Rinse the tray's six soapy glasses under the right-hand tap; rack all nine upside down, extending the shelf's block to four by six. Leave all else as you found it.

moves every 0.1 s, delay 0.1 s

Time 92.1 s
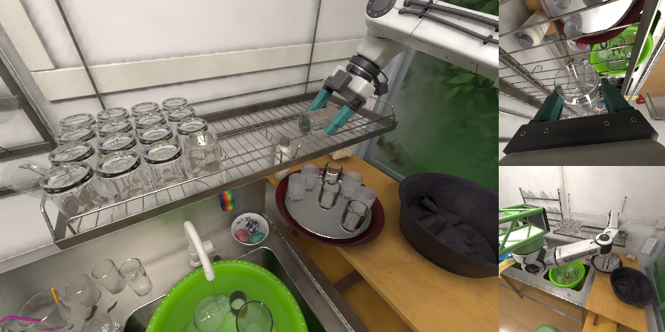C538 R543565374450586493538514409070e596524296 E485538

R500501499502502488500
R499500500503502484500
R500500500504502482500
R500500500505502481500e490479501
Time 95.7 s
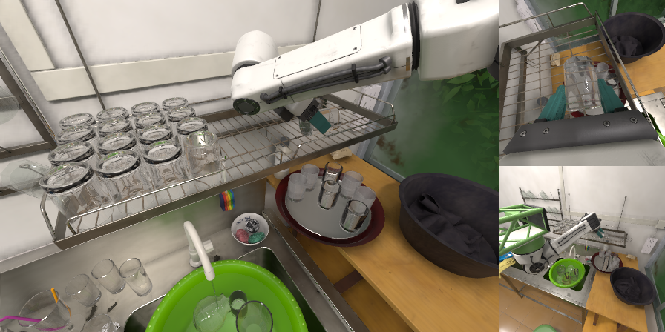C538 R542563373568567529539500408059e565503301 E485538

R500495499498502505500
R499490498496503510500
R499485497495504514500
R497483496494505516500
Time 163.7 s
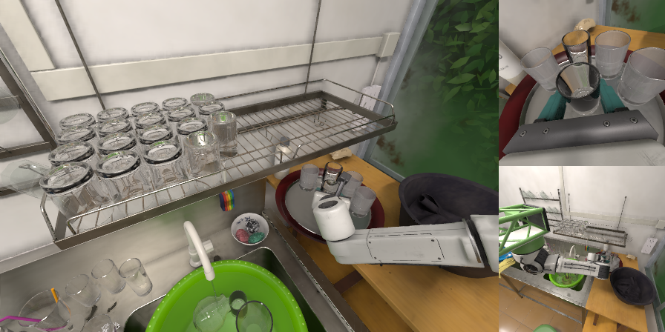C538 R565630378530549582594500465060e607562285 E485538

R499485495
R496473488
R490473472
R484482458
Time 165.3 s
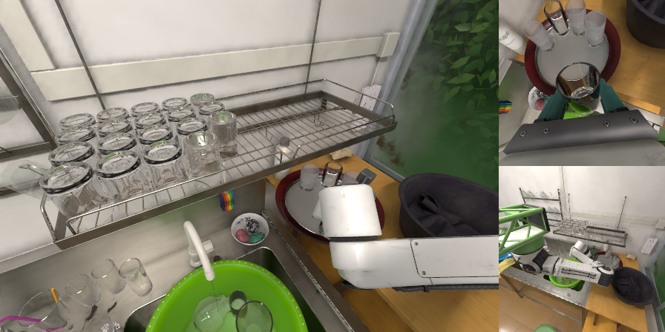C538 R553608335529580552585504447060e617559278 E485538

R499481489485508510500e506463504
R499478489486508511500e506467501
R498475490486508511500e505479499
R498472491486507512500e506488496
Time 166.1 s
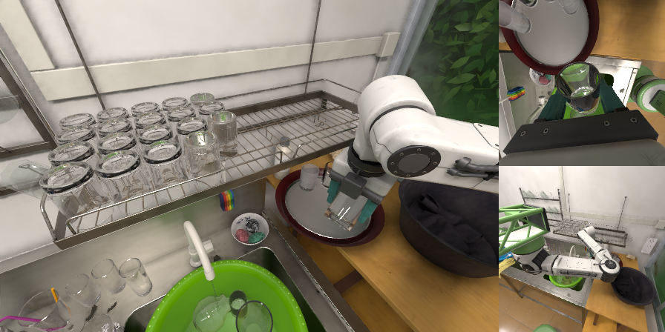C538 R551588326505599512569505428060e622541277 E485538

R496457497491506516500e506486493
R496455498491507516500
R496456498491507517500
R495456501492506517500e502495497
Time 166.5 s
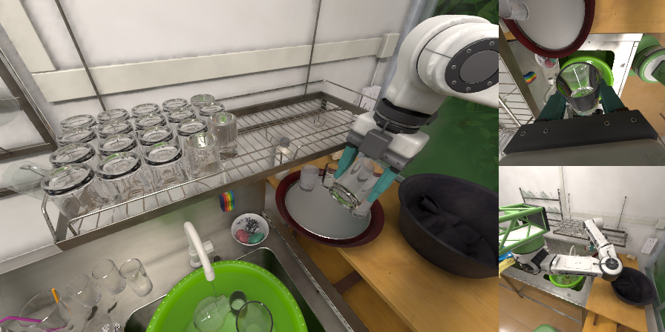C538 R549570325482598499560510421060e625534274 E485538

R495456511493506516500e497492503
R494458522493507516500e492490509
R494468536495507513500e485492517
R494480548498506509500e478495523
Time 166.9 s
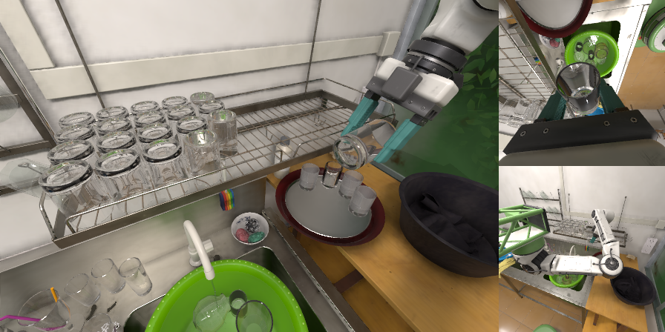C538 R547551330459591491549514414060e624530275 E485538

R493491555501505506500e473495527
R494498557502504503500e470495526
R495504557502503501500e465494528
R495510555502503500500e463496527
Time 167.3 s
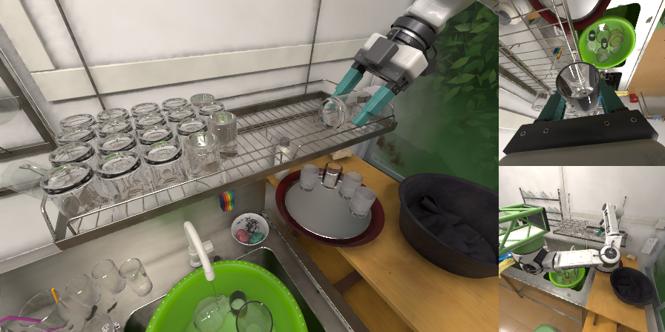C538 R544546351449586493541518411060e613528286 E485538

R496522547500503499500
R498532536498502498500
R499534522498501497500
R500529511498501497500
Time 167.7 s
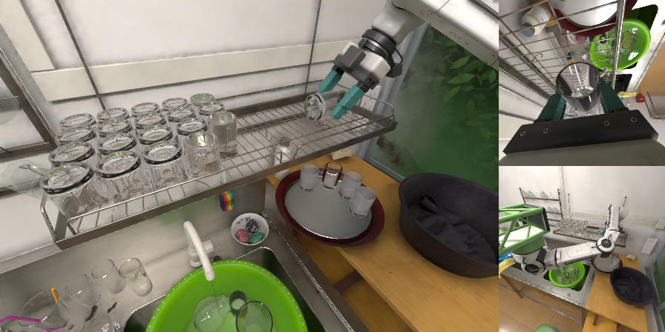C538 R543554371449586494538516409060e598529296 E485538

R500522503
R500516500500500500510
R500509500
hold
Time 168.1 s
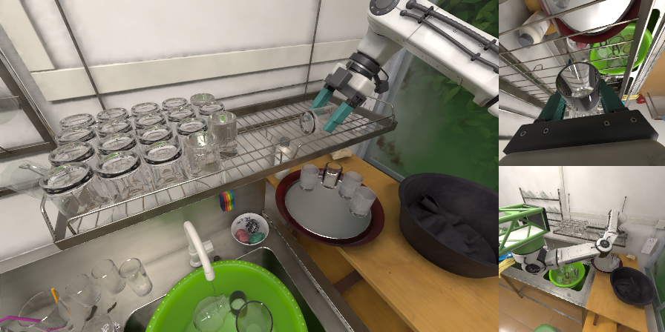C538 R543564374450587493538514409060e595533298 E485538

hold
hold
hold
R500500499
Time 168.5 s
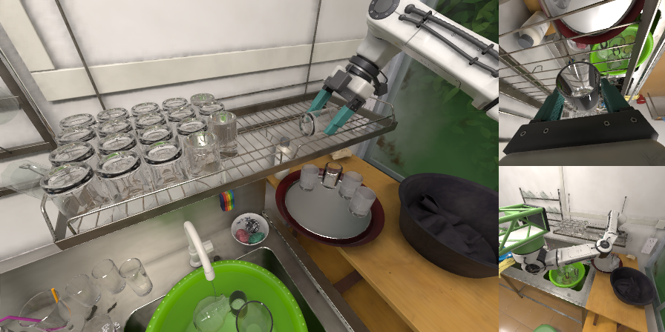C538 R542565374450586493538514409070e595534298 E485538

hold
hold
hold
hold
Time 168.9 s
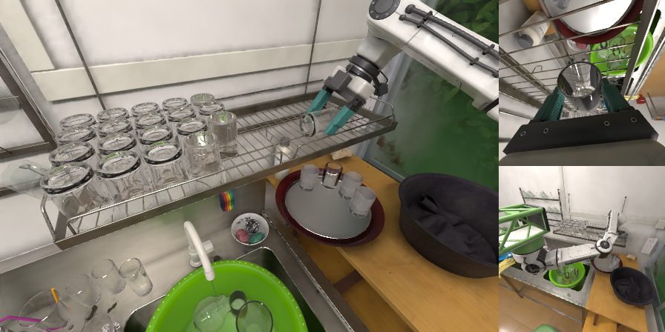C538 R542565374450586493538514409070e595534298 E485538

R500500500501500494500e499492499
R500501500502501488500
R500500500503502484500
R500500499504502482500
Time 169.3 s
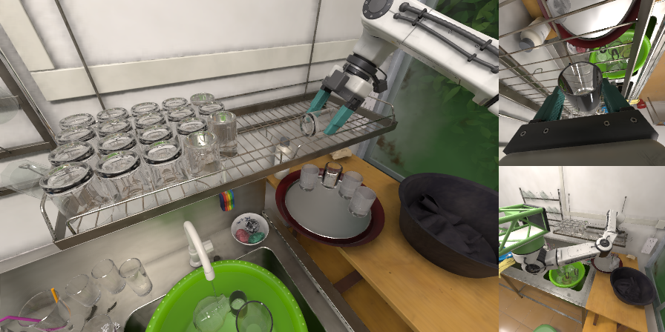C538 R542565374458590494539512409070e595531298 E485538

R500499499505502481500
R500500499505502481500
R501500500505502481500e491484502
R501500500505501481500
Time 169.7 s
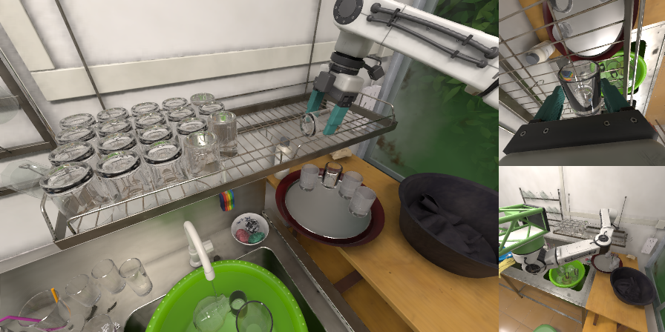C538 R543565374483599501539508408070e592526299 E485538

R500499499505501481500
R500499499505501481500
R500499500506501481500
R500498500506500481500
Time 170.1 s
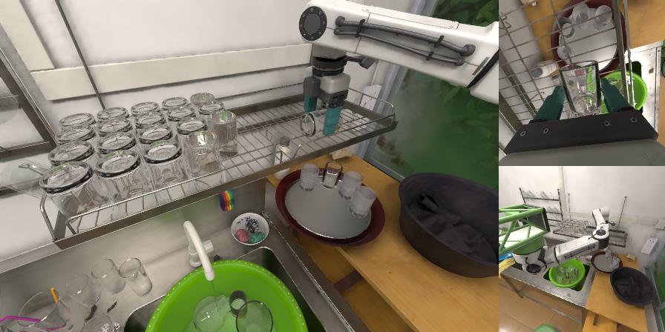C538 R543565373511599509539504408070e587520300 E485538

R500498499506500481500e484486503
R500498499506501481500e481477501
R499498499507501481500
R499498500507500481500
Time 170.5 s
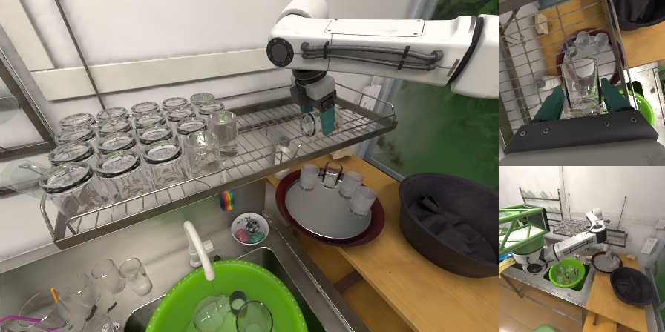C538 R543564373538591517539501408070e580514301 E485538

R499498499507500482500
R500497499507500482500e482495503
R500497499506500484500
R499498499504500488500
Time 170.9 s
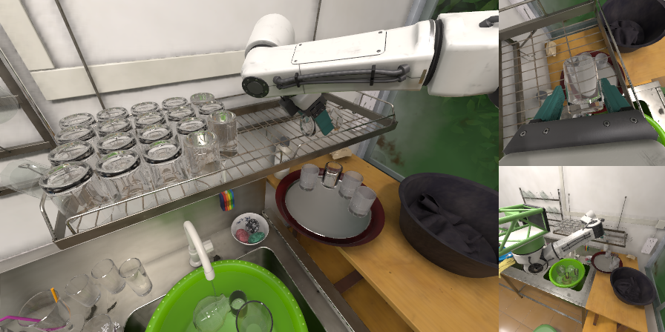C538 R542564373560575526539501408070e572512303 E485538

R499499499502500494500
R500499500501500498500
hold
R500500500500500500460
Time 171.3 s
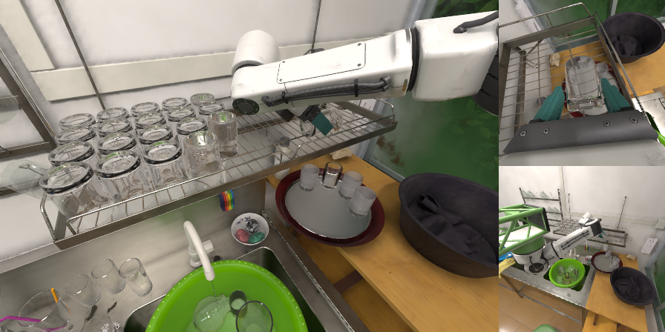C538 R542563373568567529539500408070e569512303 E485538

R500500500500500500460
R500500499500500500460
hold
R500499500500500500460
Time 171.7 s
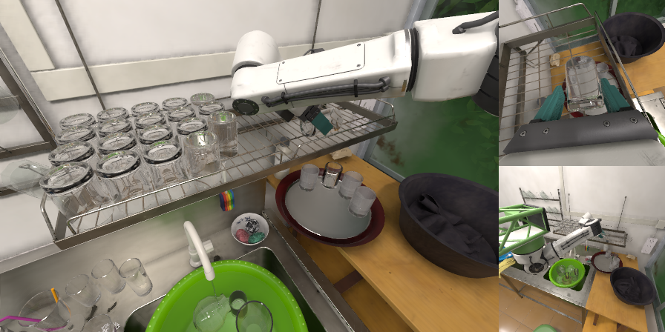C538 R542563373569567529539500408064e569512303 E485538

R500499500500500500490
R500499500500500500490
R500499499500500500490
hold
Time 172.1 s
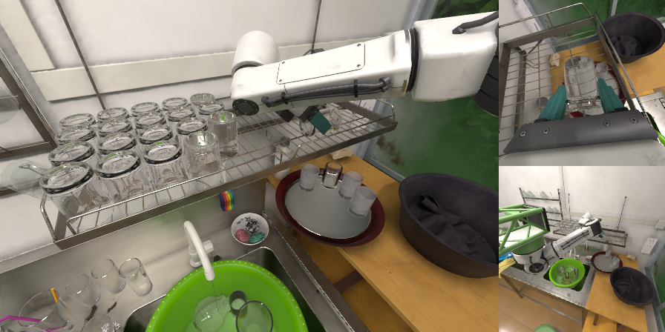C538 R542563373569567529539500408059e569512303 E485538

hold
hold
hold
hold
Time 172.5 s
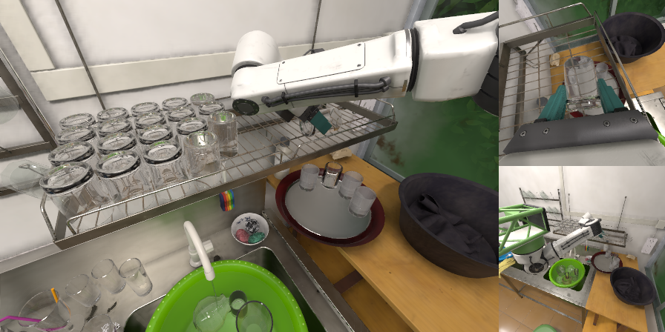C538 R542563373568567529539500408059e569512303 E485538

hold
R500495499498501505500
R499490498496503510500
R498485498495505514500
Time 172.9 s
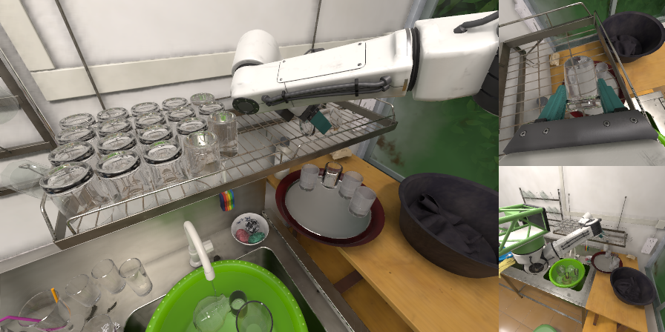C538 R542563373567569528538500408059e569511303 E485538

R497483497495505516500
R496483496495505517500
R495484494495506518500e509492496
R493487493495506518500e509493496
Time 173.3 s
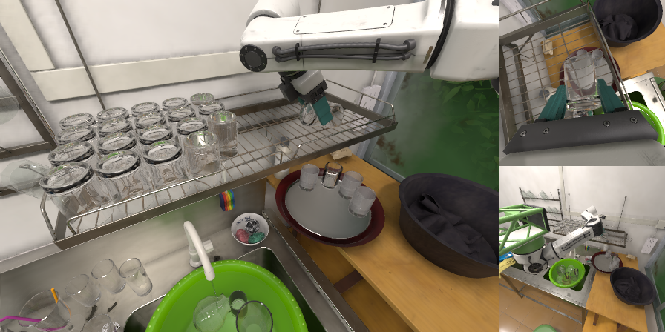C538 R541556372551584518532501405059e573509302 E485538

R491489492496506518500
R489493491497507517500
R489494490498507517500
R488495489498507518500
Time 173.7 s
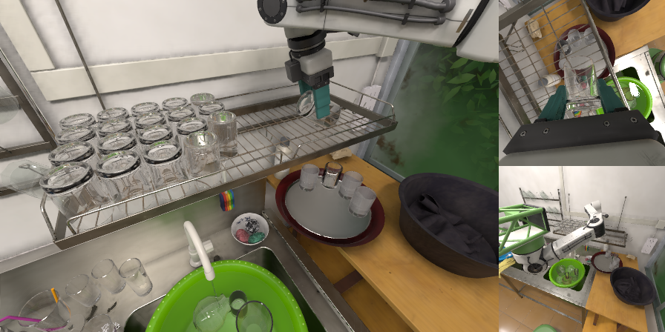C538 R537552369529595509522502402059e578508300 E485538

R487495489497507518500
R487495489497507518500e517504495
R486494489498507518500e519504494
R487494488498507518500e520506494
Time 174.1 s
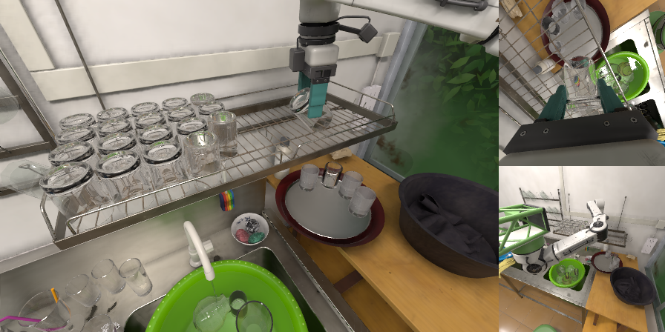C538 R532550364504600504511503401059e585510298 E485538

R485496488498507517500
R482498486499508517500
R478498484499508518500
R475501482500508518500
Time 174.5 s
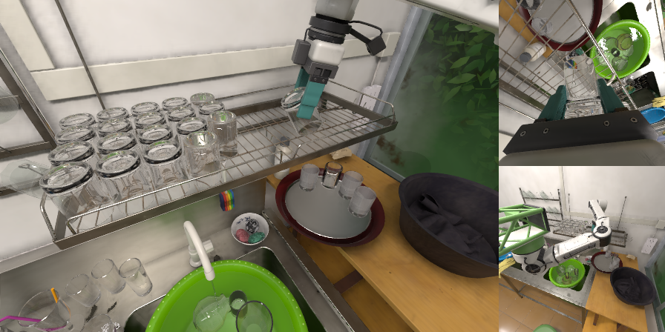C538 R525549359479598503499503400059e593514296 E485538

R471503481501508517500
R468505478502509517500e520521492
R465506476502509517500e518521492
R464508475502509517500e514524494
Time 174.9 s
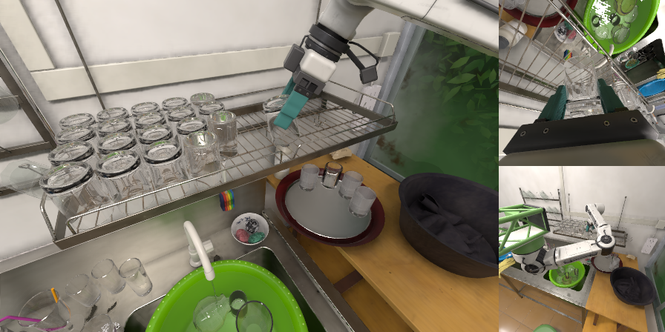C538 R513550351456589508486502401059e602522293 E485538

R464509475502509516500e511526495
R469508478502508514500e508524496
R476505483502506511500e504518498
R487502491501503506500
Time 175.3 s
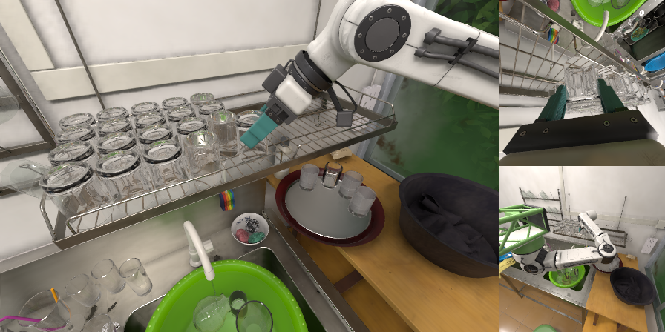C538 R498554341439577518473501404059e607532291 E485538

R495500496
R500500499
R500500500500500500500
hold
